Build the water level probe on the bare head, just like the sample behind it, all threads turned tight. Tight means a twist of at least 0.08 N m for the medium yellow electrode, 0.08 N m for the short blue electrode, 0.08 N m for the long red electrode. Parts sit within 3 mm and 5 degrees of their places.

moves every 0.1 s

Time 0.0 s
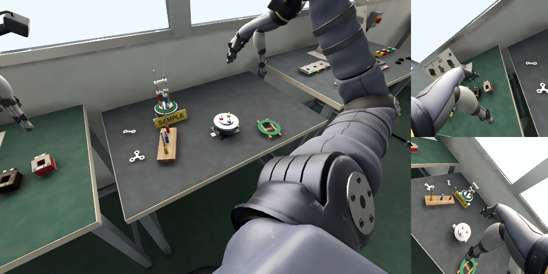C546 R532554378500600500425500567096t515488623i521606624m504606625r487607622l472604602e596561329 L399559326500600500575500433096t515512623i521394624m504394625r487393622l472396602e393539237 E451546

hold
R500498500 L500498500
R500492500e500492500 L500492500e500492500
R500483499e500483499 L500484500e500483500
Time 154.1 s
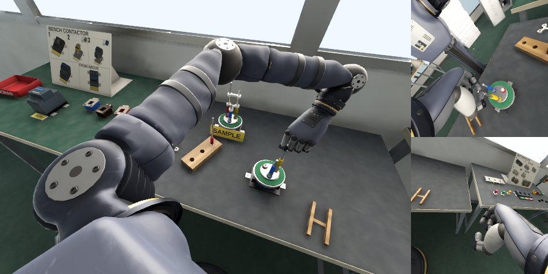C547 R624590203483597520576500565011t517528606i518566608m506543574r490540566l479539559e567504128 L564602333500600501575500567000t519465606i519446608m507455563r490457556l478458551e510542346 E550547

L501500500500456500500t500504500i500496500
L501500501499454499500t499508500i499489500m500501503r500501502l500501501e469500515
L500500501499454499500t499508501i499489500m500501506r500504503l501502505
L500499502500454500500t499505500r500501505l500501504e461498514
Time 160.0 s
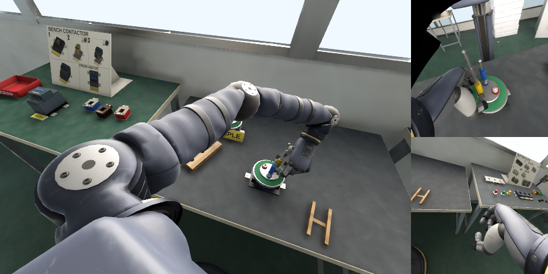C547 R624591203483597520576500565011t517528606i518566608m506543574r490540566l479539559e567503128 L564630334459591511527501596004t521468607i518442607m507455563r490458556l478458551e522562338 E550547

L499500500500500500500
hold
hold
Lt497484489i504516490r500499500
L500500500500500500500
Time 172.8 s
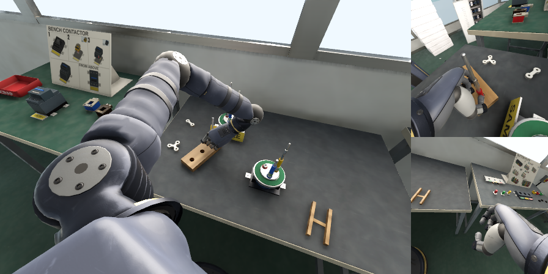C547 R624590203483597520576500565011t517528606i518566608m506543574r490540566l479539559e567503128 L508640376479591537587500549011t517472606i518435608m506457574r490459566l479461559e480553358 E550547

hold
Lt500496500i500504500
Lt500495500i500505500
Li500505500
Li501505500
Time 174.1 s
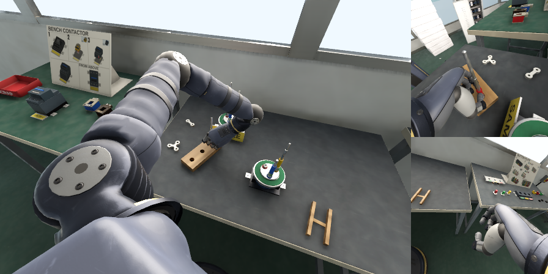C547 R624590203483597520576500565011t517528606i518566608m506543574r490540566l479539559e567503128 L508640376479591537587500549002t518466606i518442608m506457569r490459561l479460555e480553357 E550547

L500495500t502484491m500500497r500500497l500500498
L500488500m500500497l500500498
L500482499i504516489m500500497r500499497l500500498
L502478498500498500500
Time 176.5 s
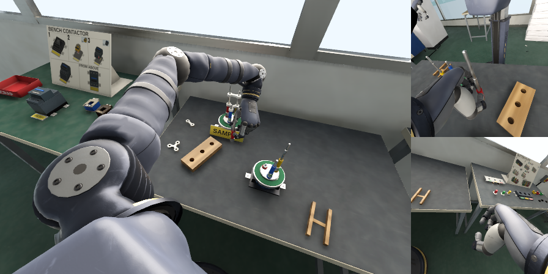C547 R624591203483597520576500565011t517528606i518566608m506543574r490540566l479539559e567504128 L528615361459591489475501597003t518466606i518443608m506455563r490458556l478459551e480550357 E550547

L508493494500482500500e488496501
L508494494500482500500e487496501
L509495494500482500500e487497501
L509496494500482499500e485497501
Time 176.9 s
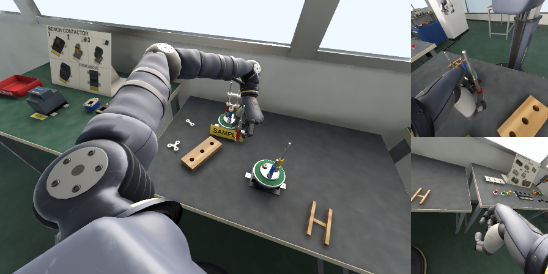C547 R624590203483597520576500565011t517528606i518566608m506543574r490540566l479539559e567503128 L532613358464591478450501586003t518466606i518442608m506455563r490458556l478459551e474548358 E550547

L509497494500482499500e485498501
L509499493500482500500
L510500492500482500500
L510499493500481499500e480505500
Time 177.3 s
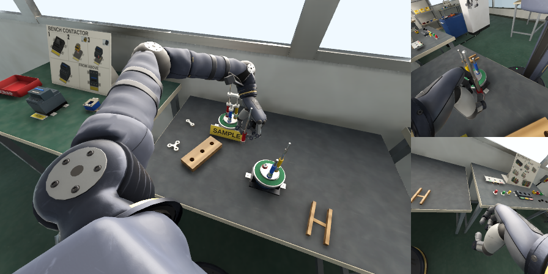C547 R624590203483597520576500565011t517528606i518566608m506543574r490540566l479539559e567503128 L536612355470591470430501572003t518466606i518443608m506455563r490458556l478459551e468548358 E550547

L509499493499481499500
L509500493500482499500
L509500493500482500500
L509500492500482500500
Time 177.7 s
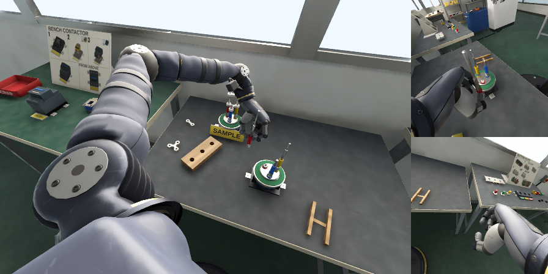C547 R624590203483597520576500565011t517528606i518566608m506543574r490540566l479539559e567504128 L541612351482590462411502546003t518466606i518443608m506455563r490458556l478459551e460549358 E550547

L509500492500482499500
L509500492500482499500
L509499492500482499500
L509499493500482500500e487494497
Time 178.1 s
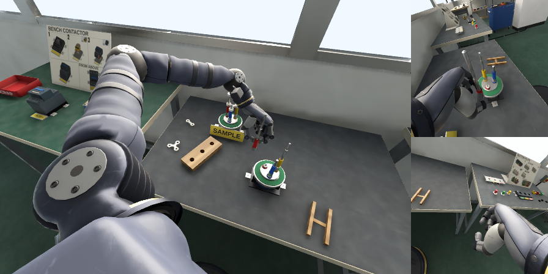C547 R624590203483597520576500565011t517528606i518566608m506543574r490540566l479539559e567503128 L546612347494591458402502520003t518466606i518443608m506455563r490458556l478459551e453549357 E550547

L509499492500482500500e489492497
L510500492500482499500
L509500492500482499500
L509500492500482500500
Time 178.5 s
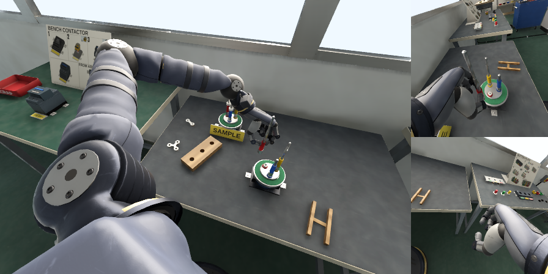C547 R624590203483597520576500565011t517528606i518566608m506543574r490540566l479539559e567503128 L550612344506591458400503492003t518466606i518443608m506455563r490458556l478459551e449545356 E550547

L509500492500482500500e498495499
L509502490500484500500e500498500
L508505489500486500500e502497500
Re499501500 L507507490500491500500e504501501
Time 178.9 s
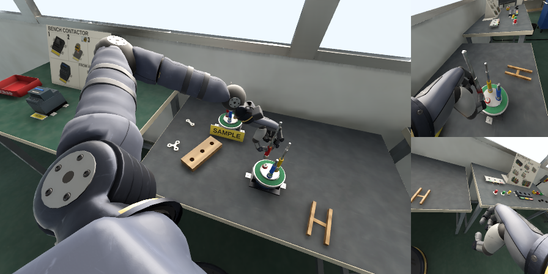C547 R624590203483597520576500565011t517528606i518566608m506543574r490540566l479539559e567503128 L554613340515591460405503470003t518466606i518443608m506455563r490458556l478459551e449543355 E550547

L505509491500496500500e504508502
L502509494500498500500e504505501
Re500501500 L501507497
L501502499e500500501
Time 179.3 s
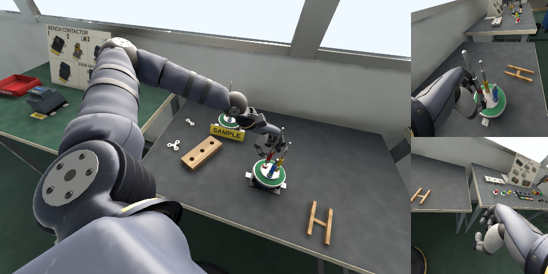C547 R624590203484597520576500565011t517528606i518566608m506543574r490540566l479539559e567504128 L556617337516591461405503467003t518466606i518443608m506455563r490458556l478459551e450546356 E550547

Re502498500
hold
hold
hold
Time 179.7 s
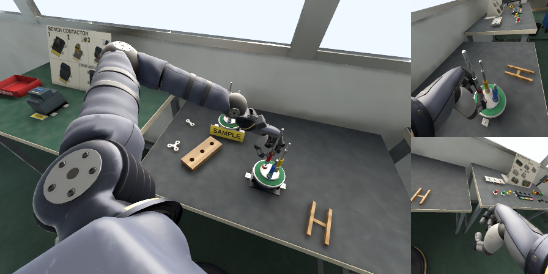C547 R624590203483597520576500565011t517528606i518566608m506543574r490540566l479539559e567504128 L556617337516591461405503467003t518466606i518443608m506455563r490458556l478459551e450547356 E550547

hold
L500500500
L499501500500500499500
L499503500
L499503500499500499500
L499503500
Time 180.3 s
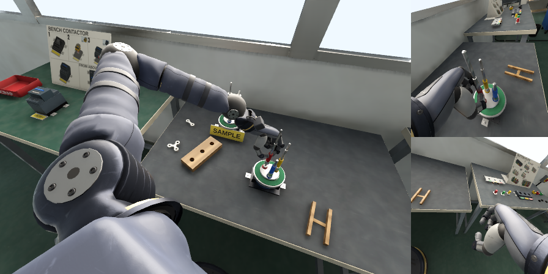C547 R624590203483597520576500565011t517528606i518566608m506543574r490540566l479539559e567504128 L556618337517590460405504468003t518466606i518443608m506455563r490458556l478459551e450547356 E550547

L499503500t501484490r500499499
L500503500
L500502500
L500503500
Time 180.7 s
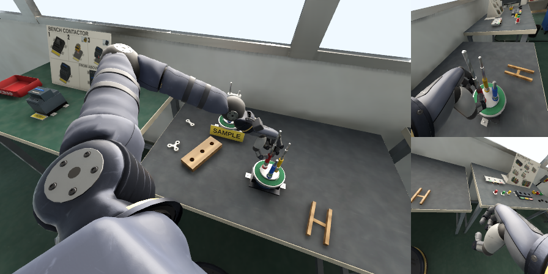C547 R624590203483597520576500565011t517528606i518566608m506543574r490540566l479539559e567504128 L555620337517590460406504467003t518466606i518442608m506455563r490457556l478459551e450548356 E550547

L500503500
L500502500
L500502500
hold
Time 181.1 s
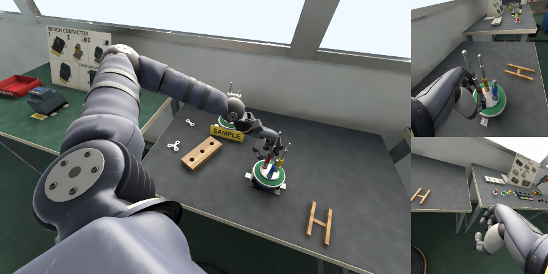C547 R624590203483597520576500565011t517528606i518566608m506543574r490540566l479539559e567504128 L555621337517590460406504467003t518466606i518442608m506455563r490457556l478459551e450548356 E550547

hold
Lt500491496i502509495
Lt500501500i500501500
Lt500502500i500499500
Lt500503500i499497500
Lt500504501i499496499
Lt500506501i499492499m500501503r500501502l500501502
Lt500503500i500494500m500501506r500503503l501503503
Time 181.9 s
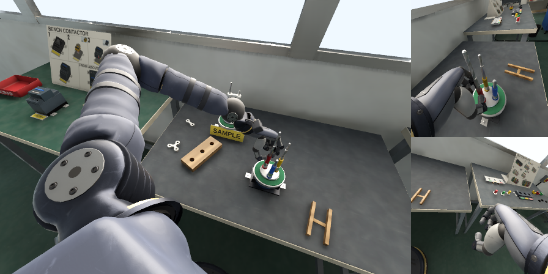C547 R624590203483597520576500565011t517528606i518566608m506543574r490540566l479539559e567504128 L555621337517590460406504467010t518472607i518437608m506455564r490457556l478459551e450548356 E550547

Lt500500499i500497500m500502507r500502506l500502505
L500497500m500500506r500501504l500501503
L500492500m500500505l500500502
L500484500r500500502l501500502e496491499
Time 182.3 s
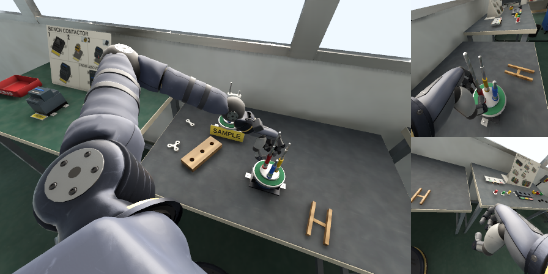C547 R624590203483597520576500565011t517528606i518566608m506543574r490540566l479539559e567504128 L555619337517590460406504467011t518472606i518434608m506456572r490459561l478461556e450548356 E550547

L500475500m500500502
L500470500502500500500r500500502
L500470499503500501500m500500501r500500502l500500502
L500473499506500503500r500500502
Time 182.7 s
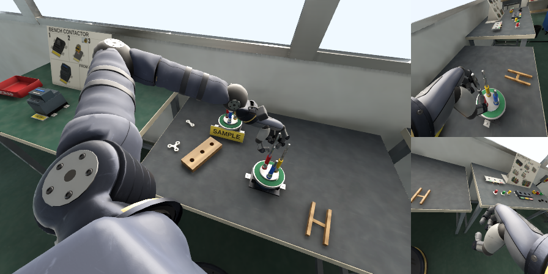C547 R624591203483597520576500565011t517528606i518566608m506543574r490540566l479539559e568504128 L555608337517591462406504467011t518471606i518434608m506457574r490459564l479461558e447545355 E550547

L500478499510500505500r500500502
L501481499513500506500r500500502l500500501
L501483499515500507500e512480499
L501485499515500507500e514480499
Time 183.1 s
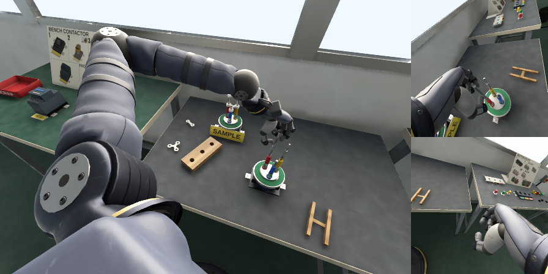C547 R624591203483597520576500565011t517528606i518566608m506543574r490540566l479539559e567504128 L555599338509598480405502468011t518471606i518434608m506457574r490460566l479461559e450537355 E550547

L501485499514499507500
L501488499512499506500
L500492499509500504500
L499496500505489503500e511498501
